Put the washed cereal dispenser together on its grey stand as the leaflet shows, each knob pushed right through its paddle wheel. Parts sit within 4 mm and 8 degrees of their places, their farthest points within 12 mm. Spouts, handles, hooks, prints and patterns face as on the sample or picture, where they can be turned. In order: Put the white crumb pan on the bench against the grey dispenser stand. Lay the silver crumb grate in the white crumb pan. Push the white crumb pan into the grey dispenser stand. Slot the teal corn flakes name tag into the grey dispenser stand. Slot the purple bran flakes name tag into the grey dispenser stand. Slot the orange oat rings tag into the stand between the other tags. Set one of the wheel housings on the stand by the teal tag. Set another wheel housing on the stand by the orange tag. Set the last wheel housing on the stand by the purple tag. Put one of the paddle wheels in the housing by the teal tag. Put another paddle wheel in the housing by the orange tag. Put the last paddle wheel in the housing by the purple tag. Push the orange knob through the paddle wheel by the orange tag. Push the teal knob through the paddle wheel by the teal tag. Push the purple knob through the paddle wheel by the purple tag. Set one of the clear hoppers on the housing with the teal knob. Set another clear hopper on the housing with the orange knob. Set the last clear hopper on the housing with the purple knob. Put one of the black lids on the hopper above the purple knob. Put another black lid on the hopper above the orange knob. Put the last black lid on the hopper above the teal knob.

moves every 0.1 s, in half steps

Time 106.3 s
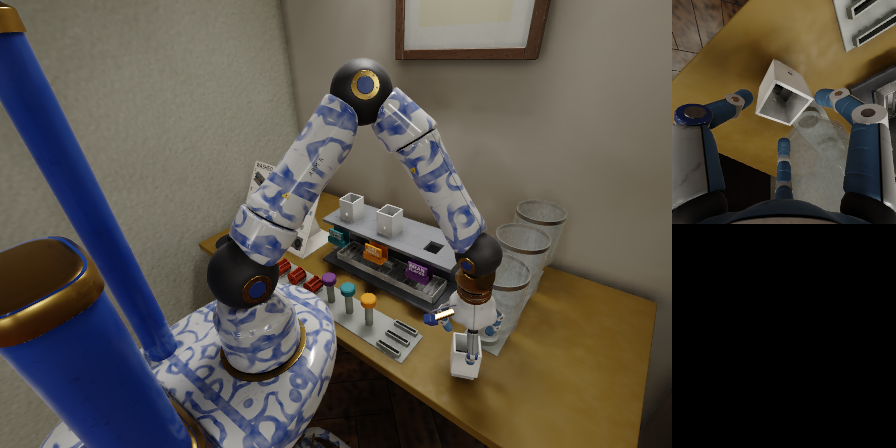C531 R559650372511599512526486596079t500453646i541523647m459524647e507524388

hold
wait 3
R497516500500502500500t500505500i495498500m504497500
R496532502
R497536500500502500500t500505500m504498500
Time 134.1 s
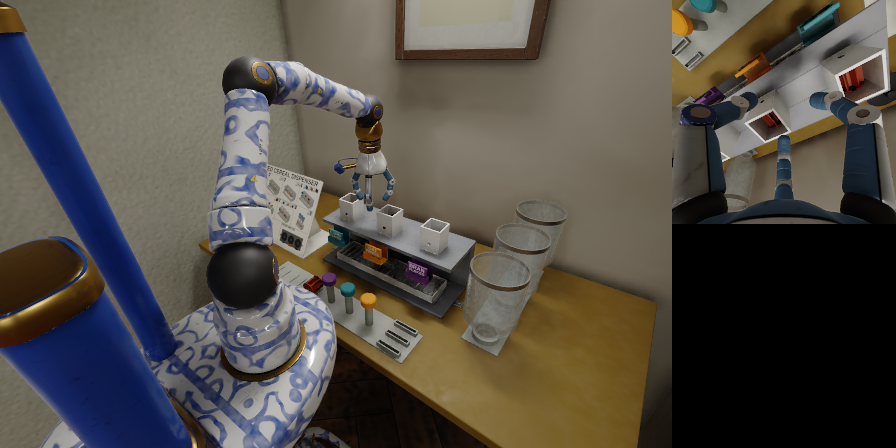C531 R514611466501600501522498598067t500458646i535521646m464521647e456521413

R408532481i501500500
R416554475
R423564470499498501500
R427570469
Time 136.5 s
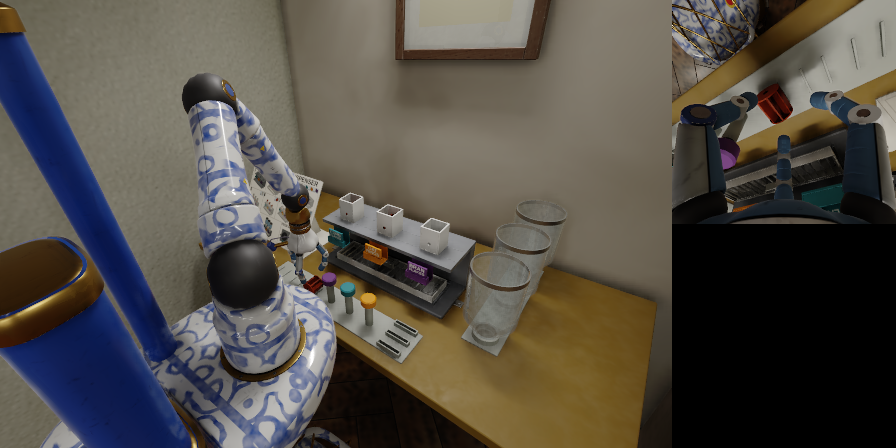C531 R465660450500600500521500598066t500459646i536520646m465520647e438528418

R501538501t500511500i490494500m510494500e506526523
R500532500t500505500i496498500m503498500e509520520
R499518499t500502500i496497499m505497499
Rt500506498i493496497m509493496
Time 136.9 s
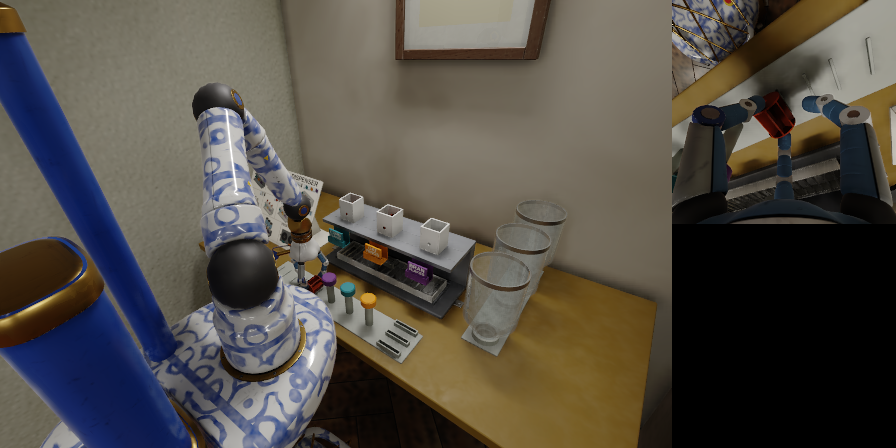C531 R466667450500600500521500598050t500467646i528516646m471518647e439532422

Rt500509497i489494496m513491495
Rm511491496
Rt500511497i493496498m511490496
Ri497498499m509489496
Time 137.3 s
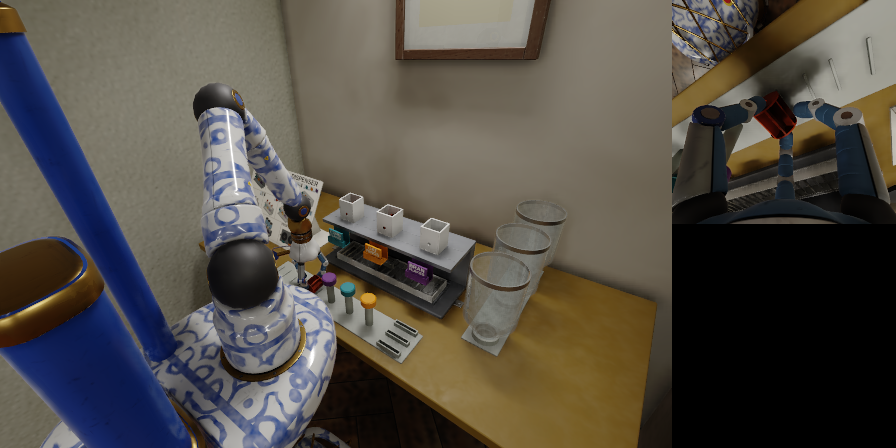C531 R466667450500600500521500598039t500468646i517510643m475518646e439532422

Rm509488496
Rt500510497m508487496
R500498500
R501484501
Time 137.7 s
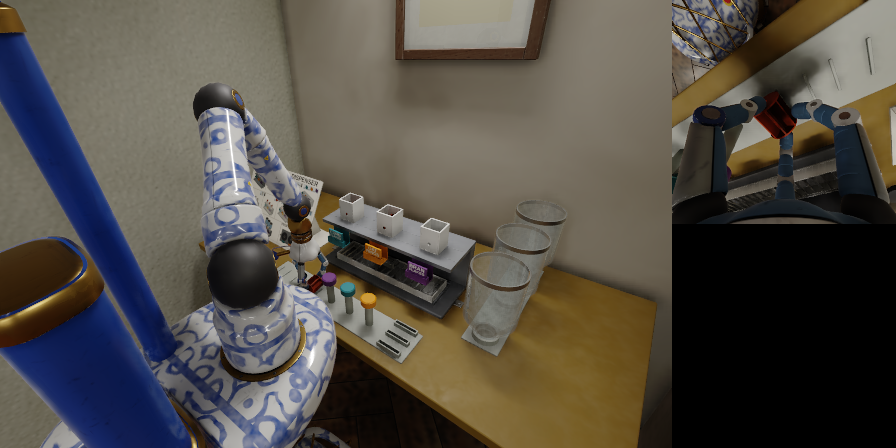C531 R465667450500600500521500598038t500469646i516509642m475518646e439532422

R503464503
R510440510
R520422517m508486496
R536414520501500499500
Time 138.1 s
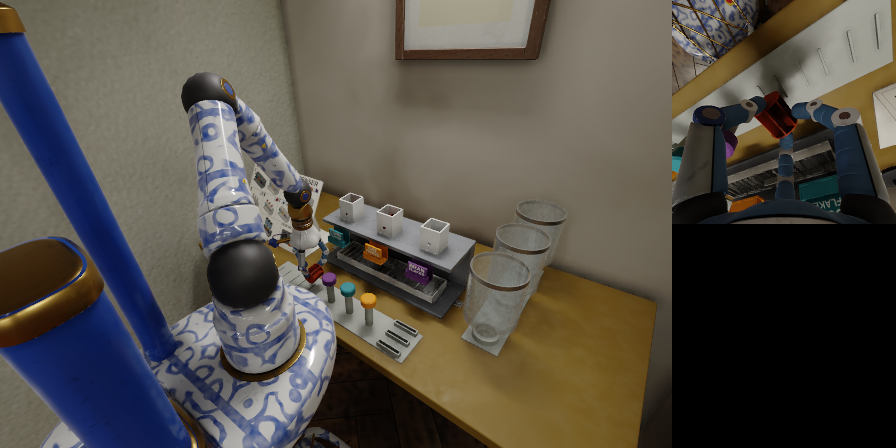C531 R468655452500600500521500598038t500469646i516509642m475518646e437526415

R551414519503500497500e504466465
R564420506503500497500e514470469
R572428494
R578434486503500497500
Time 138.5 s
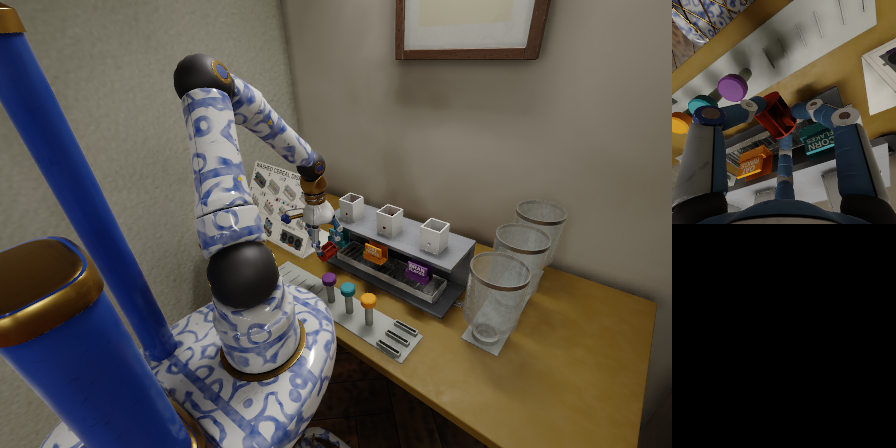C531 R481637453502600502521497598038t500469646i516509642m474518646e441518408

R580438480m508486496
R582440476501500496500
R583442477501500496500
R586446480501500496500e529488484
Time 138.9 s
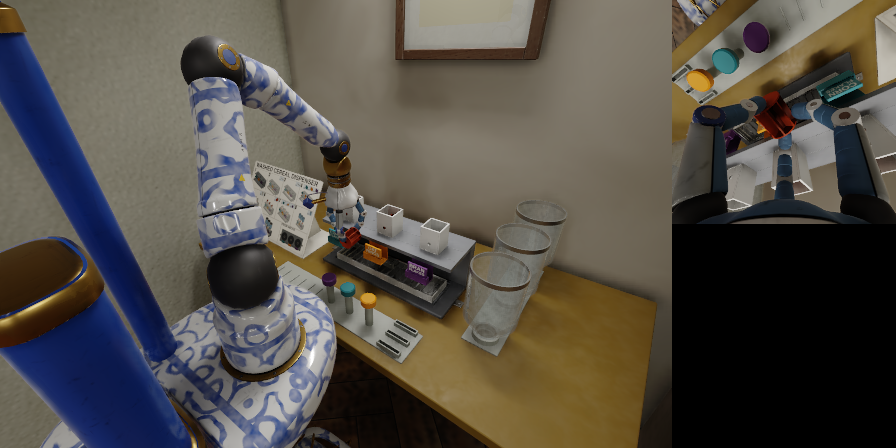C531 R499624448504600504521495598039t500469646i516509642m473517646e449512401

R589450480503500497500e528492491
R589452480503500497500
R589450483
R590452487501500496500
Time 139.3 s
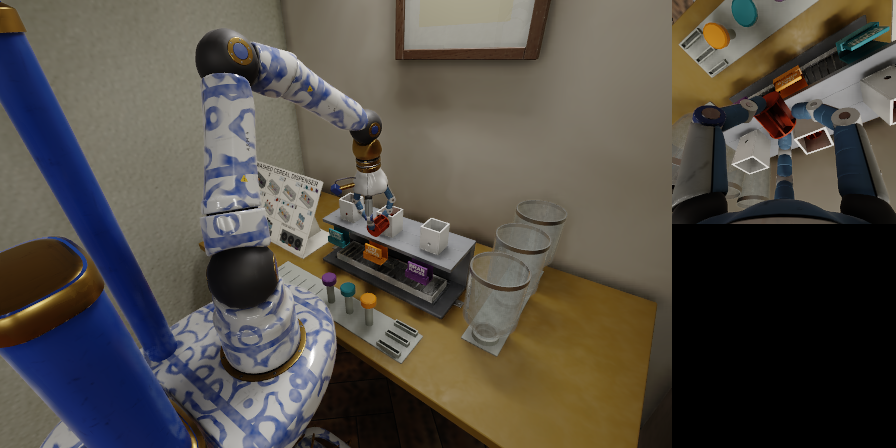C531 R518613444505600506521493598039t500469646i516509642m473517646e456511400

R593456490
R596462492503500497500
R596472495503500497500
R590490498503500497500
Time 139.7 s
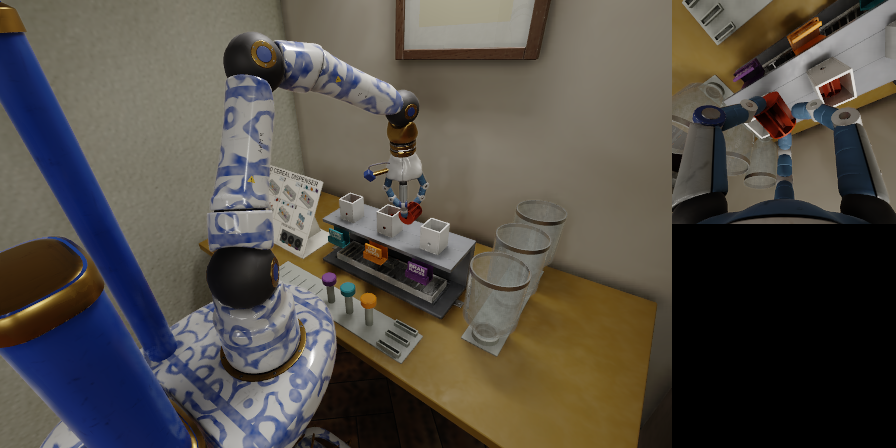C531 R539605442507599508520491597039t500469646i516509642m473517646e466513403

R579504498503500497500e547530529
R558510497m508486495
R534510499
R514506500
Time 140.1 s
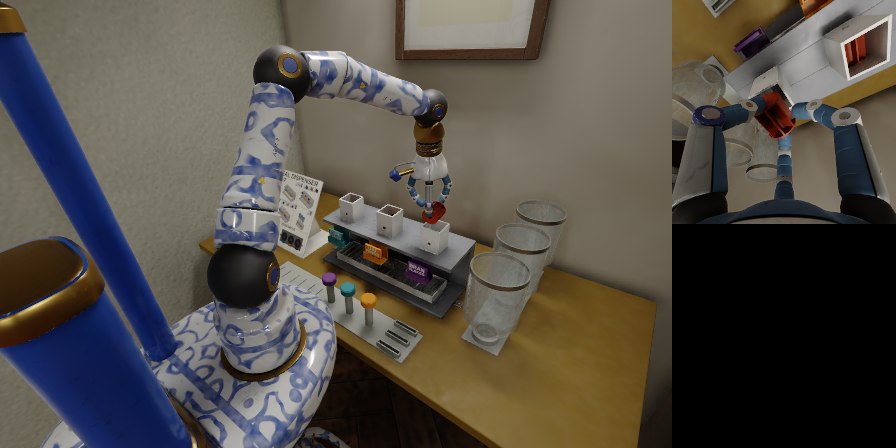C531 R551606442508599508520490597039t500468646i516509642m473517646e475519407

R504502498501500499500
hold
hold
hold
hold
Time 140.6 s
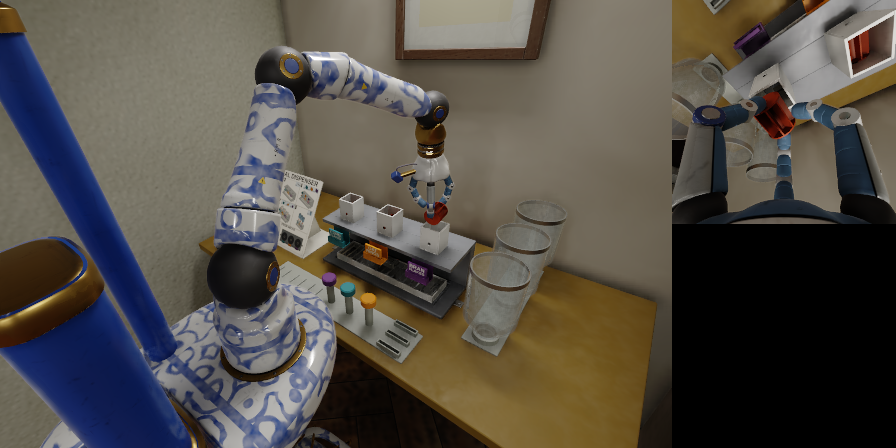C531 R552606442508599509520489597039t500468646i516509642m472516646e475519407

hold
R501508501
R503516500
R503518500
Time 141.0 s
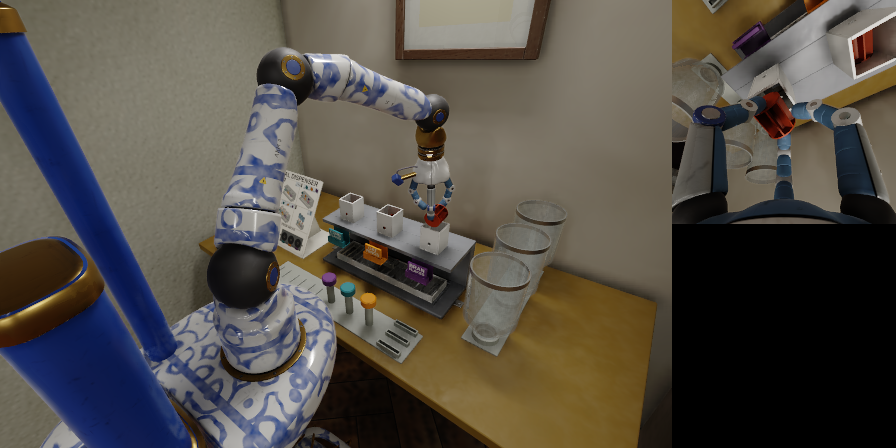C531 R553609442508599509520489597039t500468646i516509642m472516646e476519408

R500514500
R497508497
R498506496
R500510500493498504500
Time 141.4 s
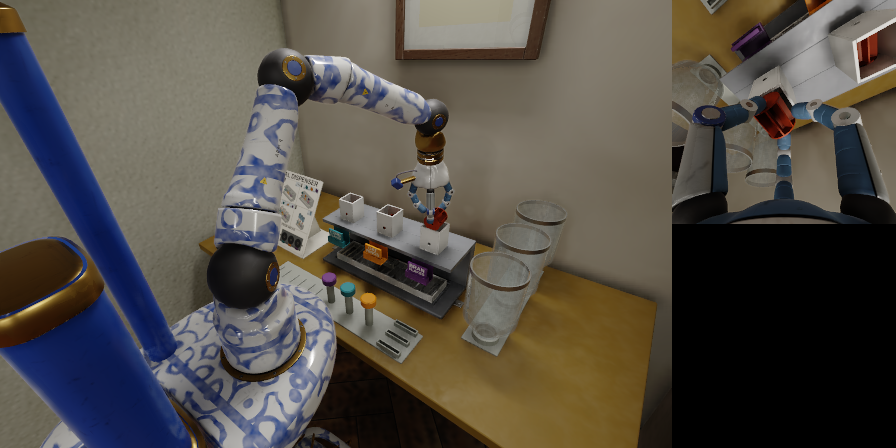C531 R552611441508599509520490597039t500468646i516509642m472516646e476520408

R504518504487498510500
R506526508487498510500
R503528506492498509500
R501518501
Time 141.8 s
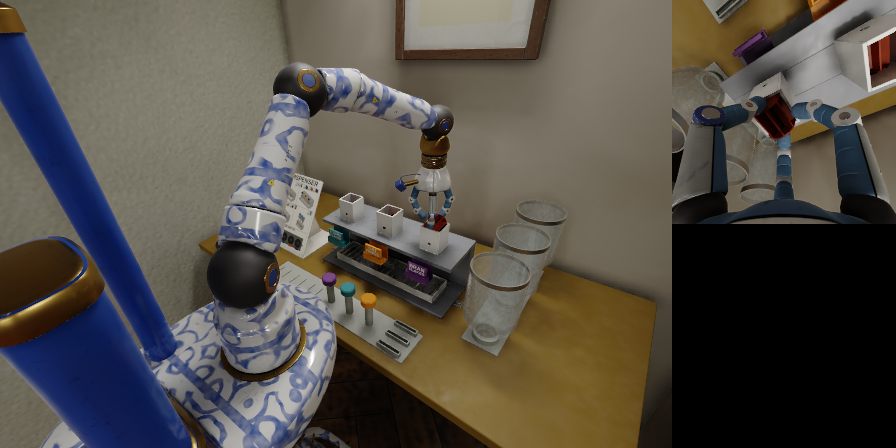C531 R553616442501600501519499598039t500468646i516509642m472516646e481526413

hold
hold
hold
Rt500505499m505493498
R500498500t500499500m501500500
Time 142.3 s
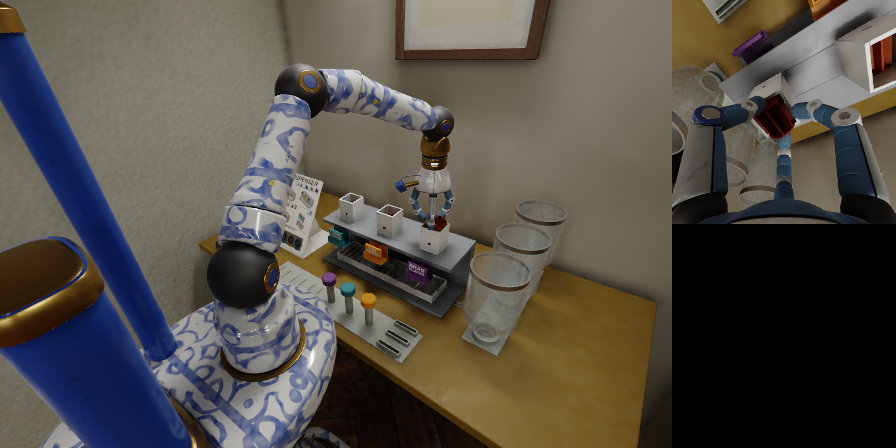C531 R553616442501600501519499598040t500468646i516509642m472516647e481527413

Ri501501500m499500500
Rt500499500i502501500m498501500
Rt500499500i503502501
Rt500498500m498501500
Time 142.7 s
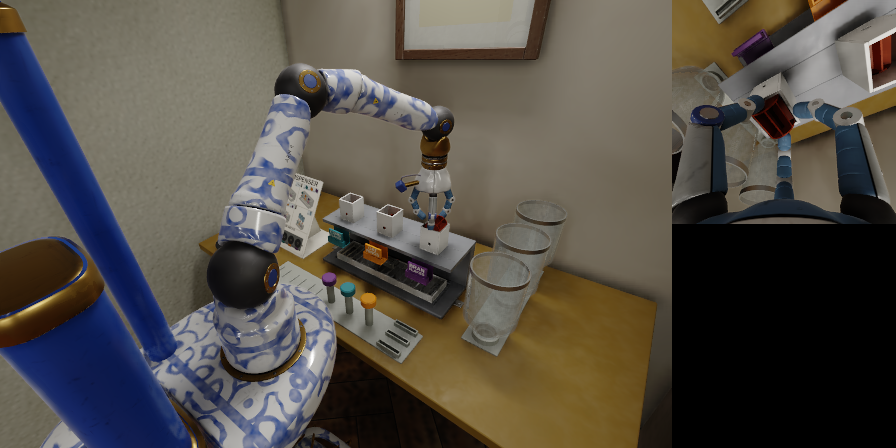C531 R553616442501600501519499598044t500466647i518510642m470518647e481527413

Rt500495500i510506503m496501500
Rt500496500i511506503m497501500
Rt500499500i511506503m499500500
Ri507504502
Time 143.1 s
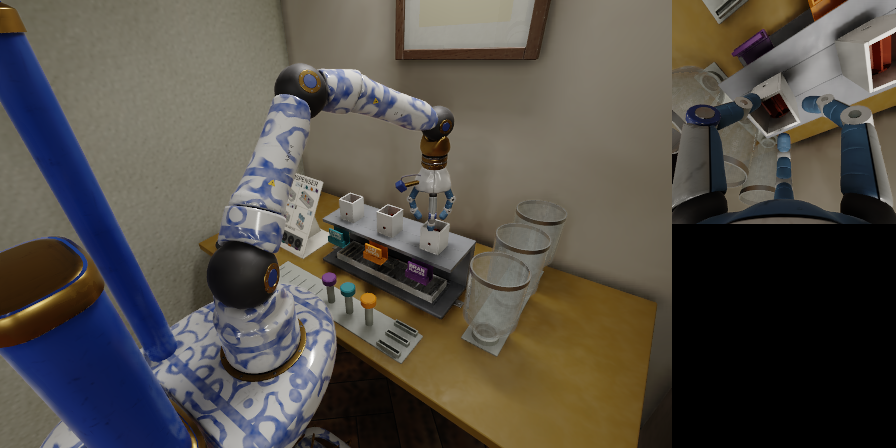C531 R553616442501600501519499598056t500462647i528516645m467519647e481527413

R497496497t500501500i504503501
R487488490
R476480482499502499500i502501500
R464476474497510500500
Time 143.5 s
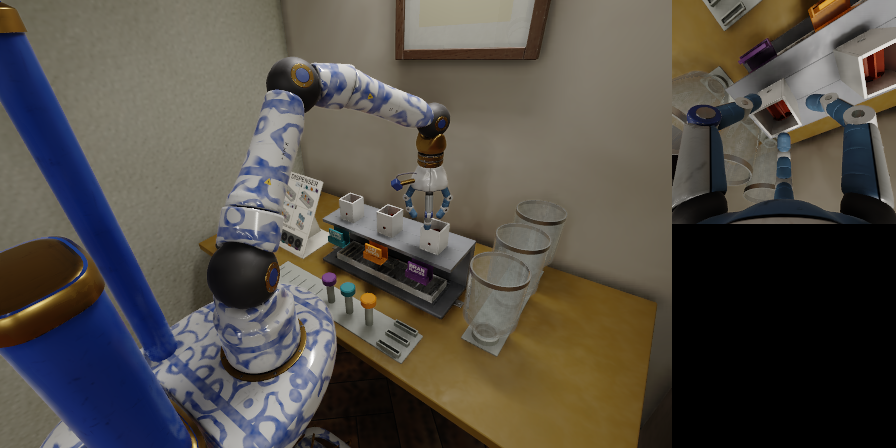C531 R550613440501600500520499598058t500463647i532519646m468519647e478524411

R458478468496522499500e456474485
R457486467494532500500e453480491
R456498468494536500500
R457512470494536500500
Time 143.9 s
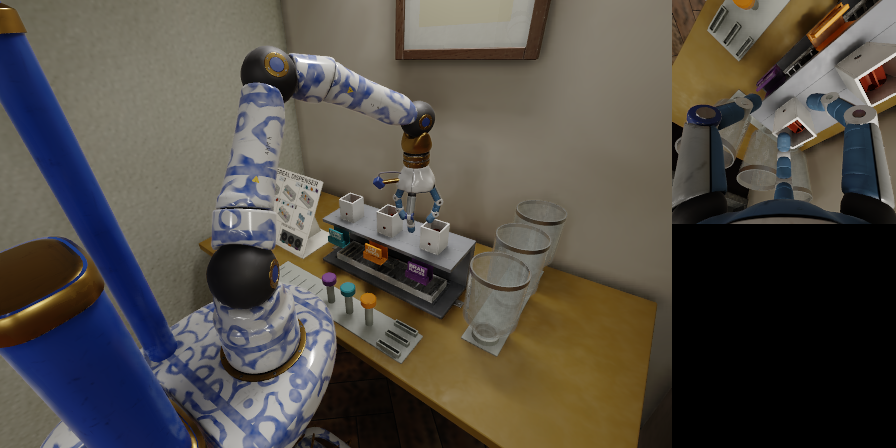C531 R540612433502600497543502590059t500463647i532519646m468519647e469518408

R457520470493536502500
R458526471493538502500
R461532474493538502500
R464534474493538502500
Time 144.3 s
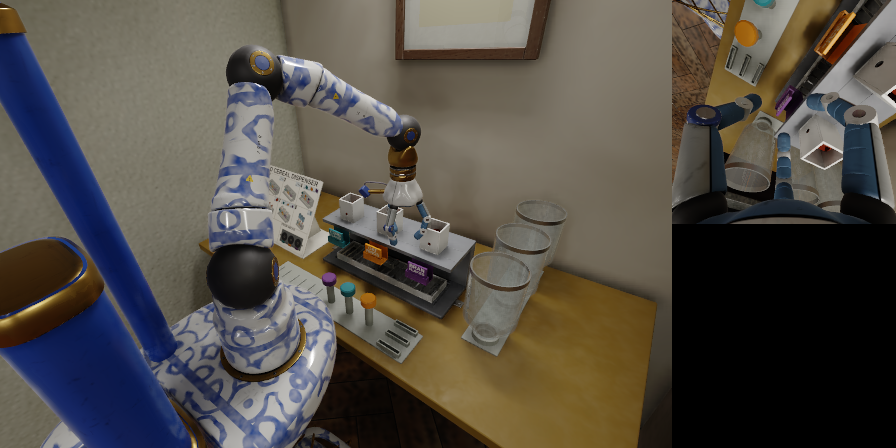C531 R531618426500600492567506574059t500463647i532519646m468519647e463517409

R464534474493538502500e475512517
R464534477494536500500
R464536477494536500500
R464536474493536502500
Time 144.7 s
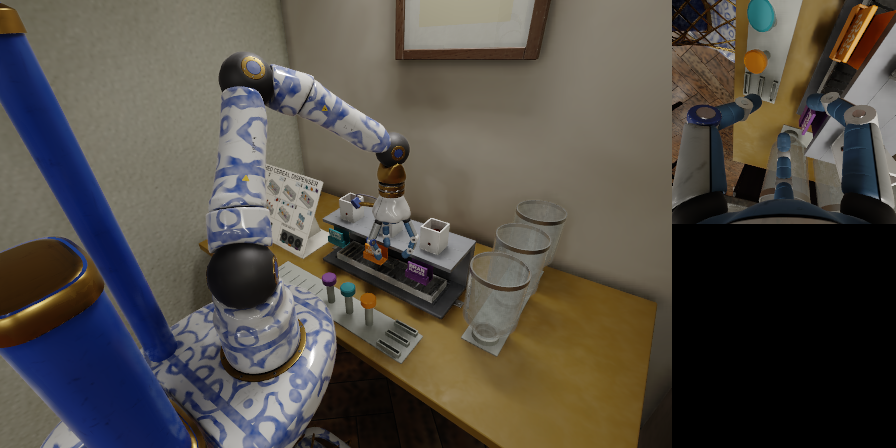C531 R523626421497599489585509552059t500463647i532519646m468519647e458520412

R466534475493536502500
R468532478494534500500
R471530481494530500500
R478522485497522500500
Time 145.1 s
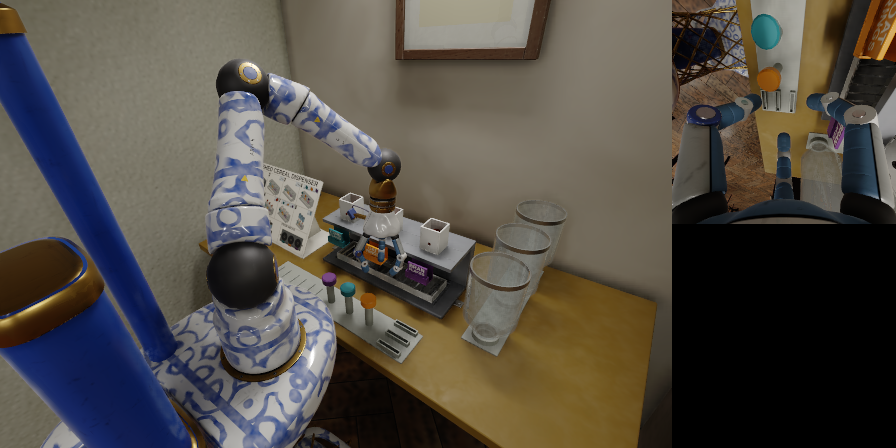C531 R517632417494599486594511532059t500463647i532519646m468519647e455523415

R487512490497514500500
R494506494
hold
hold
R500498500
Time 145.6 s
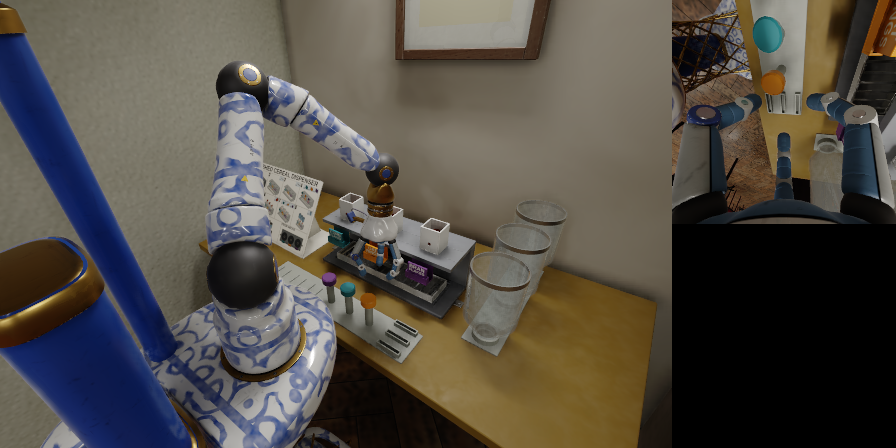C531 R515634415493599485596511526059t500463647i532519646m468519647e455523416

B499500500
B492500500
B478501500
B462502500
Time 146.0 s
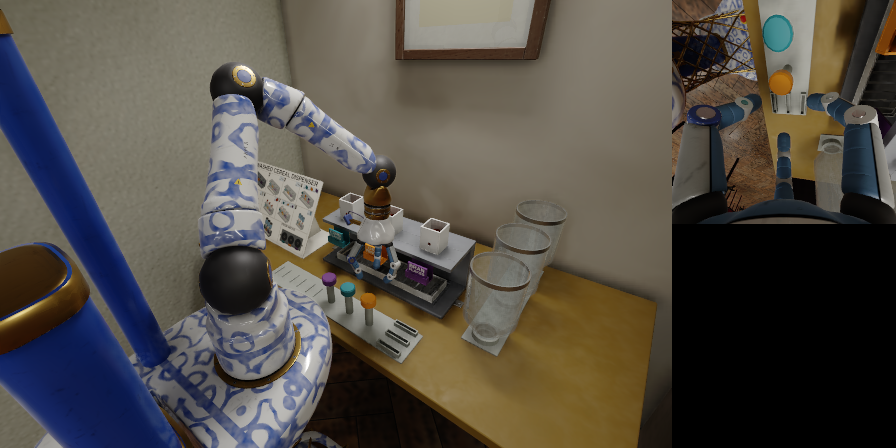C531 R511634411493599485596511526059t500463647i532519646m468519647e452523413

B451502500
B446502500
B446502500
B451502500
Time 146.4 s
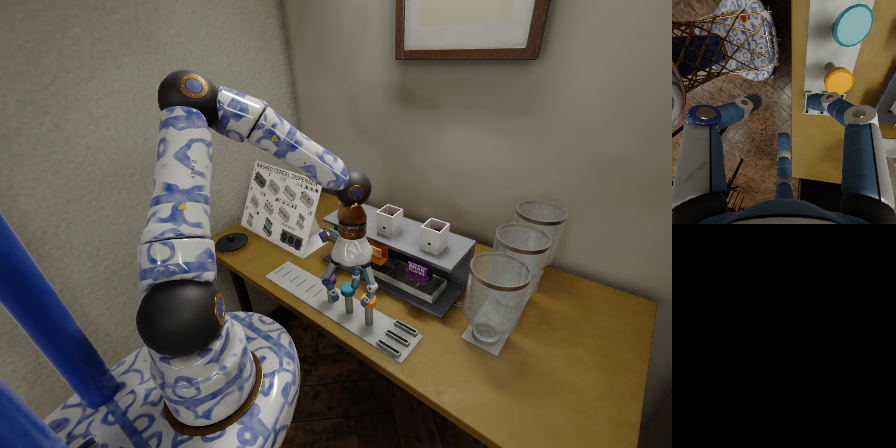C531 R496634393493599485596511526059t500463647i532519646m468519647e438523395

B461502500
B475501500
hold
hold
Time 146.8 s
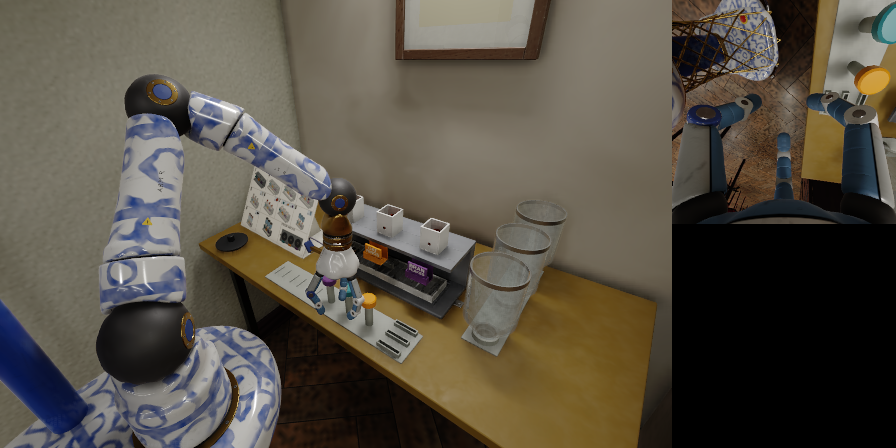C531 R490633385493599485596511526059t500463647i532519646m468519647e430523386

hold
hold
hold
hold
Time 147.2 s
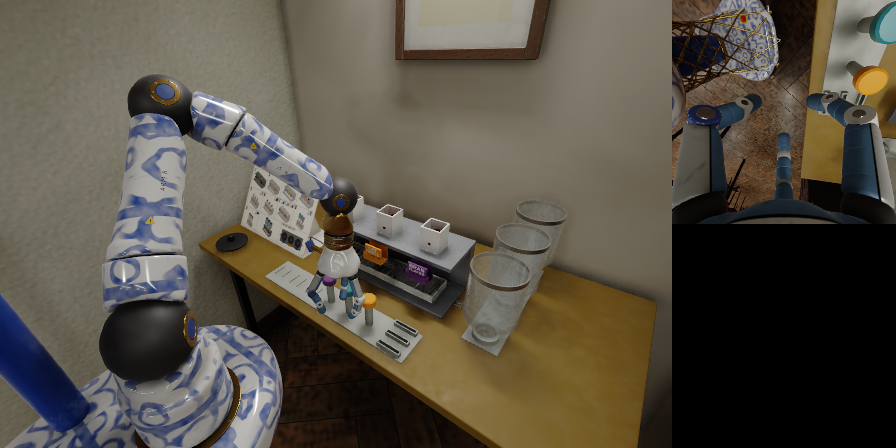C531 R491634386493599485596511526059t500463647i532519646m468519647e430523386

R501500501
R506502508500506500500
R513506518497512500500
R525510532497518500500
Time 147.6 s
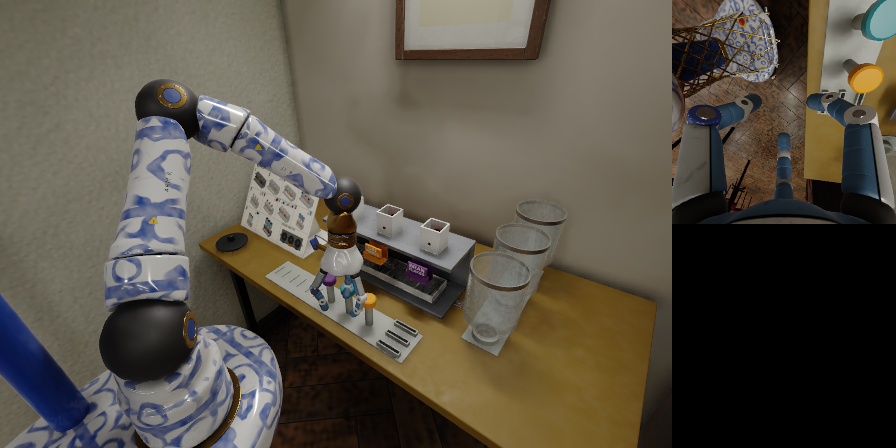C531 R493635389492598484597511520059t500463647i532519646m468519647e431525388

R532514545497526500500
R538518550496532499500
R541520553496532499500
R541522553497532500500e535556536
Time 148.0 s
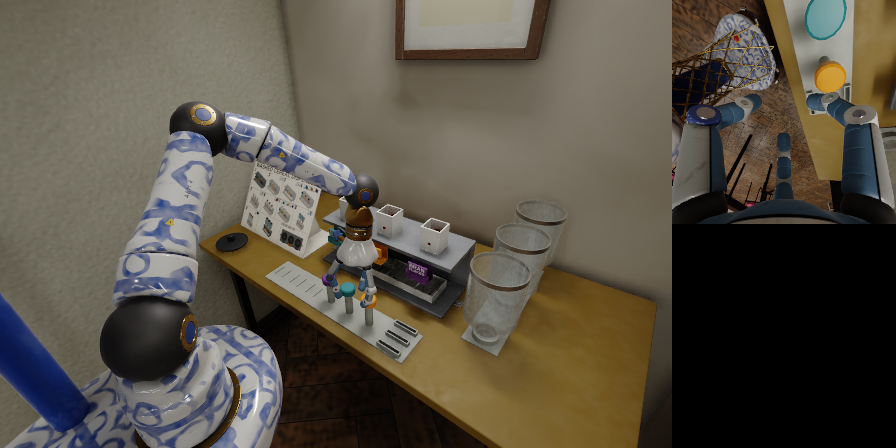C531 R501638400488598483599511497059t500463647i532519646m468519647e437536396

R538524550497532500500e533558532
R532526545497528500500
R526526536499520499500
R519522526500510500500
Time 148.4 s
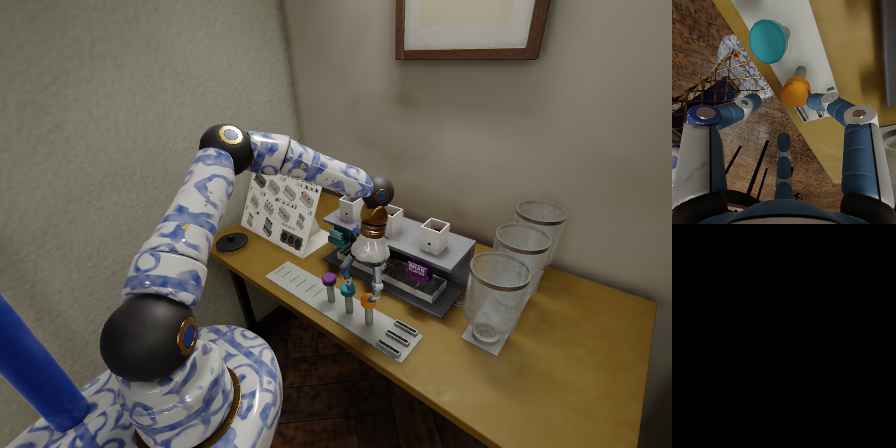C531 R508644409485597483597511478059t500463647i532519646m468519647e444547402

R512516517
R506508508501500499500
hold
hold
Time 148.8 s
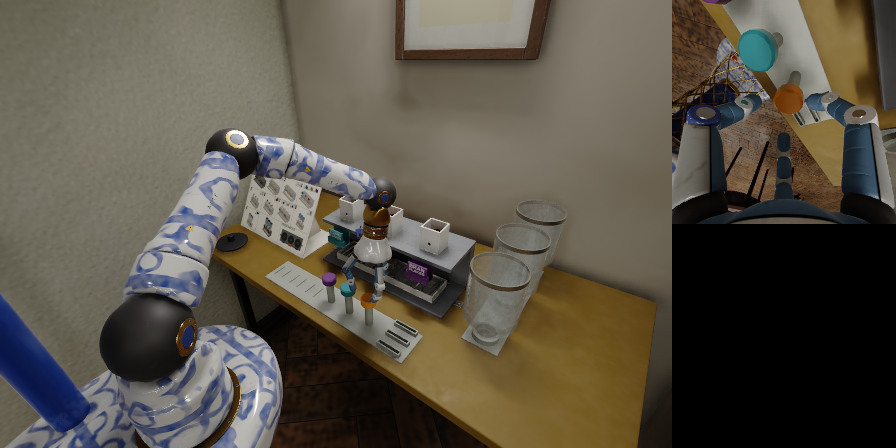C531 R509646411485597483597511478059t500463647i532519646m468519647e446550403

hold
hold
hold
R500518500t500505500i496498500m505497500
R501536501
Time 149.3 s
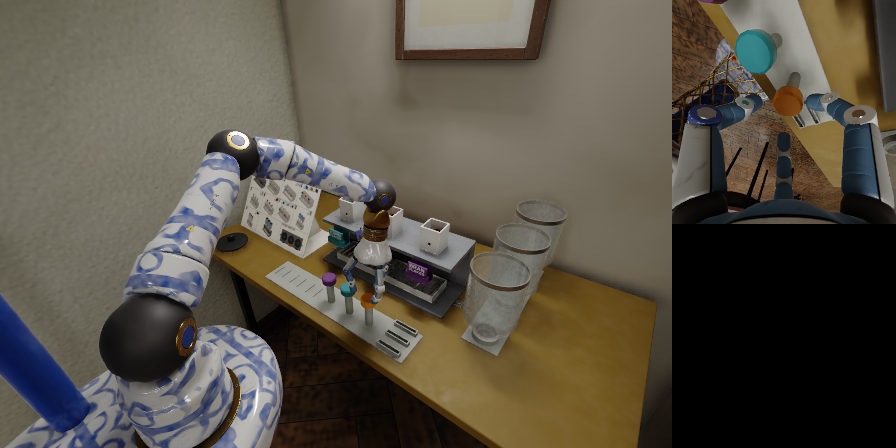C531 R509648411486597483597511478055t500465647i531518646m470517647e447550403

R503540500t500505500i496498500
R501534499t500505500i496498500m505497500
R500520500t500505500i496498500m505497500
Rt500505500i496498500m505497500
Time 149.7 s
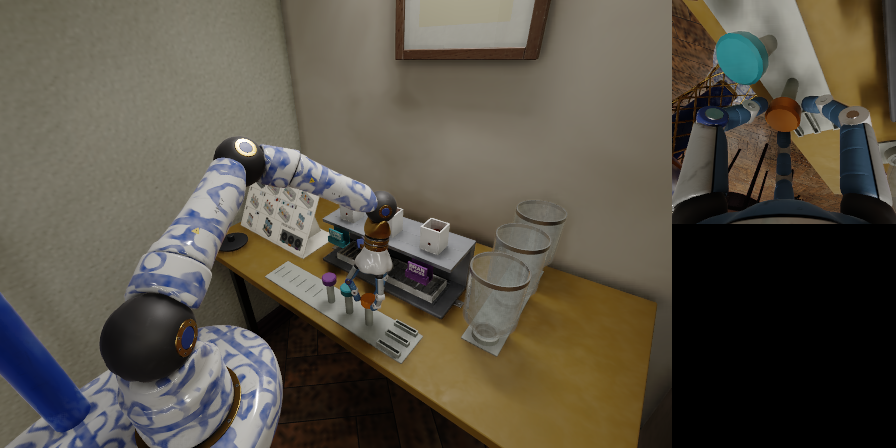C531 R509654411485597483597511478044t500471647i527516646m474515647e449554404

Rt500505500i496498500m505497500
Rt500501500i496498500m501500500
Rt500499499i499499500
Rt500507497i493496497m509495496
Rt500513495i486492494m517490492
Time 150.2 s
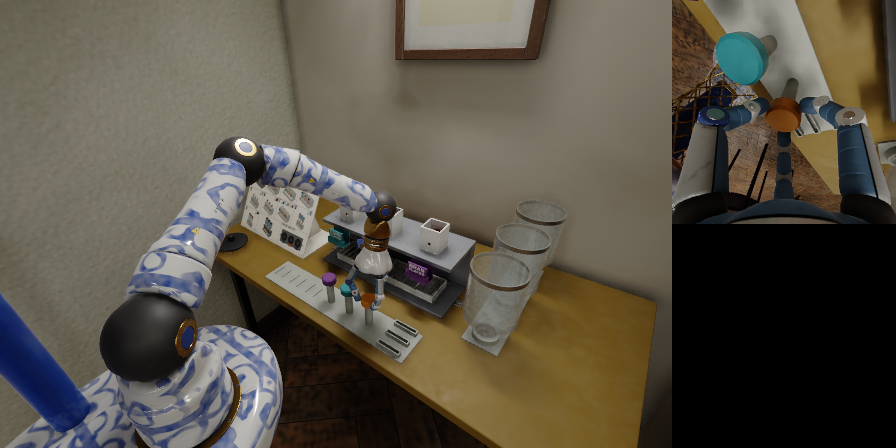C531 R509654411485597483597511478039t500472646i524514647m476514647e448554404

Rt500513496i486492494
hold
Rm514491494e510486493
Re522470483
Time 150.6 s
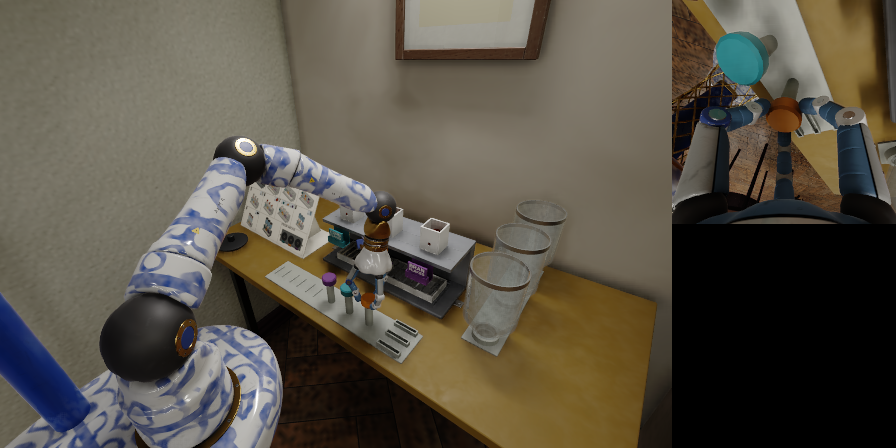C531 R509655411485597483597511478037t500474646i524514646m478513646e449553404

Ri486492494e529464475
R500494500e528464474
R499476501e517464477
R499458501
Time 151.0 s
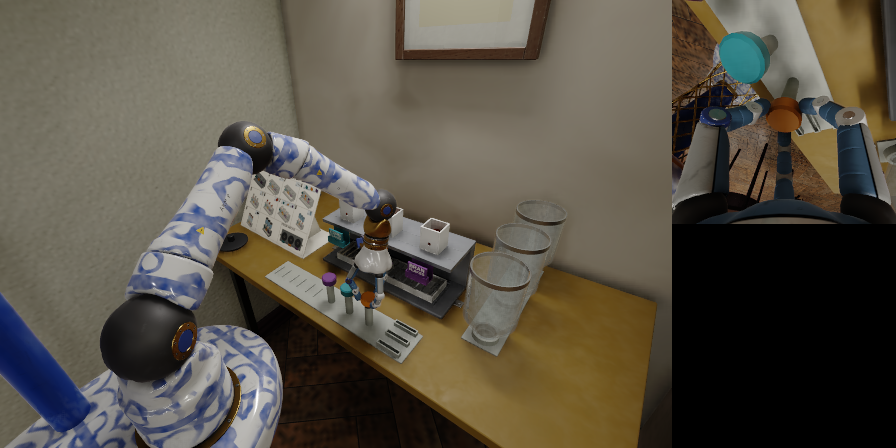C531 R509652411486598483597511478037t500474646i524514646m478513646e454545399

R499440499
R499434499t500512496i484491493m515489493
R500444500t500514495i482490492m517488492
R500456503499502499500t500516493i480489490m519487490
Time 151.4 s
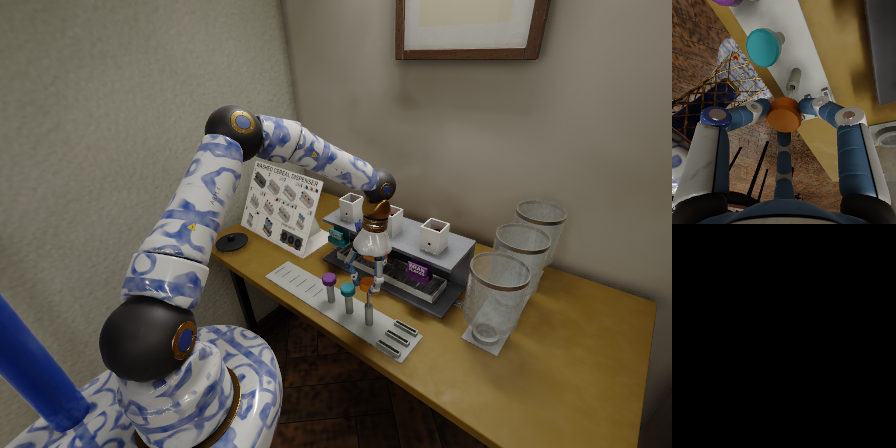C531 R509640411486598483597510478037t500474646i523514646m478513646e452538395

R499462507497504494500
R497464511500504489500
R496472513508504480500m520487490
R495480511514504474500
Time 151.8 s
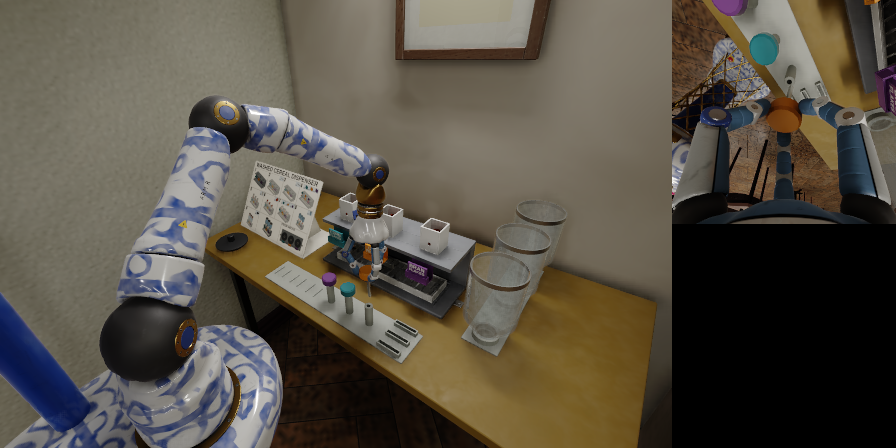C531 R509633413494599486597502475036t500474646i523514646m478513646e446532393

R496484510516504469500
R495488511518504467500
R495490511518502467500
R496492513518502467500
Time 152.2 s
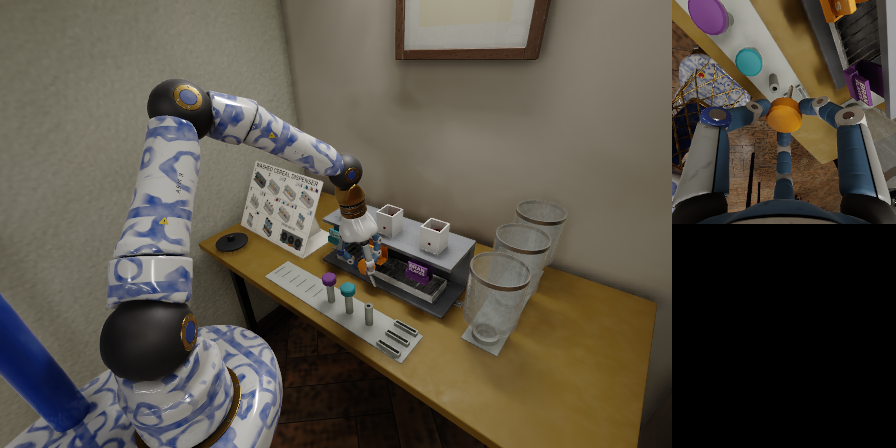C531 R508630416518598498594483472036t500474646i523514646m478513646e434525388

R495494514518500467500e445486486
R493494516516500466500e445490488
R493494516516500466500t500515494i482488491m519488490e452492487
R496496516518498467500i483488491m519488491
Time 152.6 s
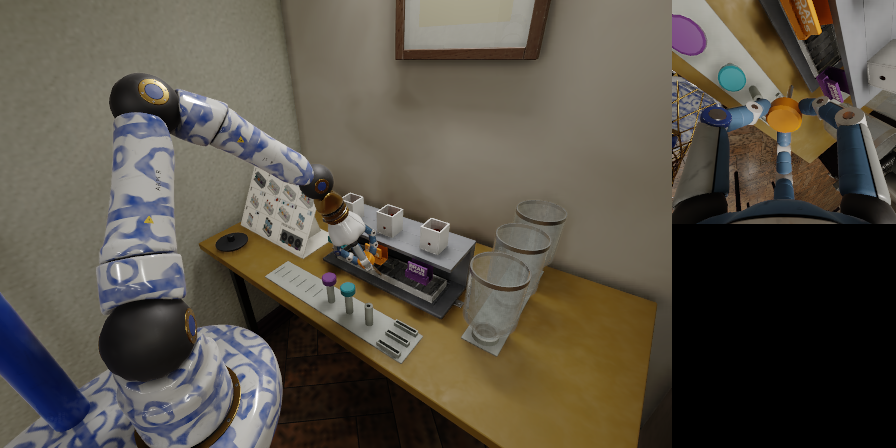C531 R508628420542590511587464468036t500474646i523514646m478513646e423522385

R496496516519496468500i482488491
R498498517521494470500
R499500516524492475500t500513495i484490492m516489492
R500498514528488480500t500515494i482489491m518488491
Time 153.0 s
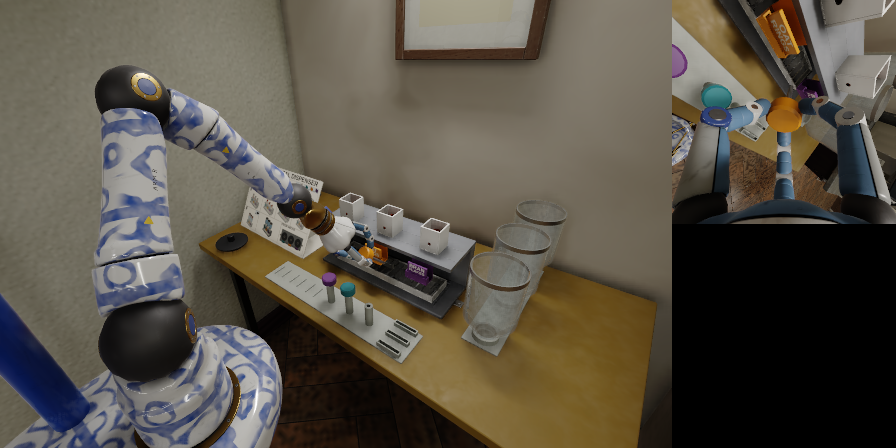C531 R508628423558578524580452465036t500474646i523514646m478513646e425518380

R500494517529484484500t500516494i481488490m520487490
R499492521532484487500
R498498523534484488500
R499502521534486488500
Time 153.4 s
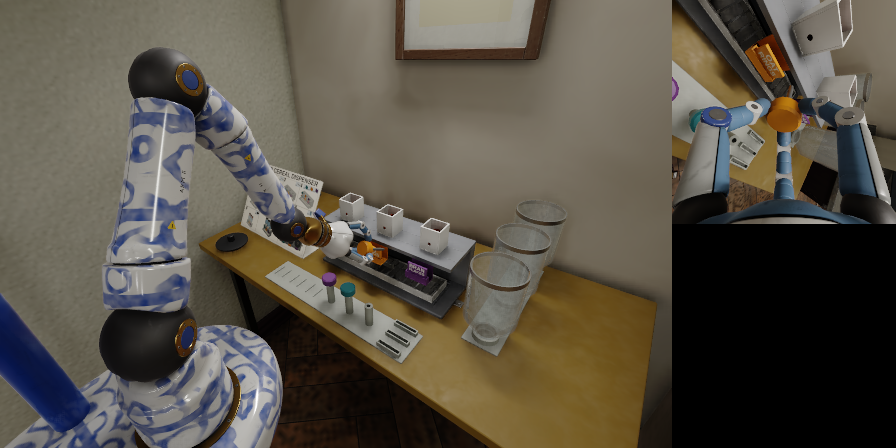C531 R508627428563561549578450462036t500474646i523513646m478512646e442515375

R500504520535488487500
R502508521535490484500
R502510521532492481500
R502512521529494481500
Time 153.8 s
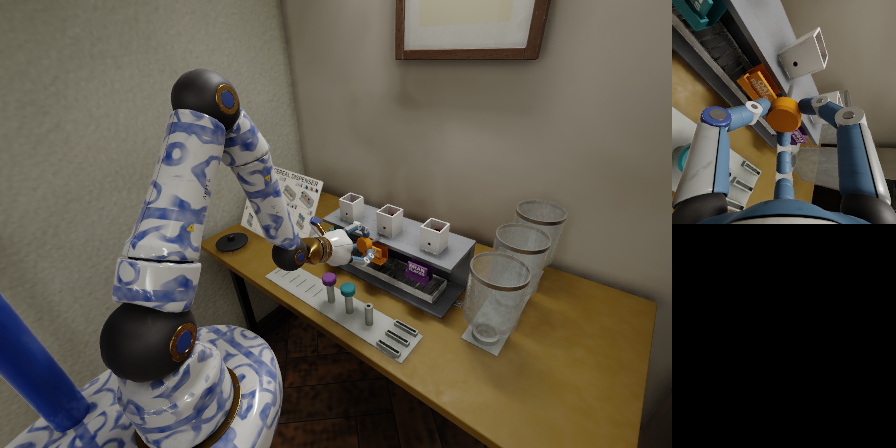C531 R508628433564539566575451455036t500474646i523513646m478512646e449524384

R505514524527496484500
R505518527521498487500
R506516528511500491500t500515494i484490492m517489492e499546535
R505512524t500512496i487492494m513491494
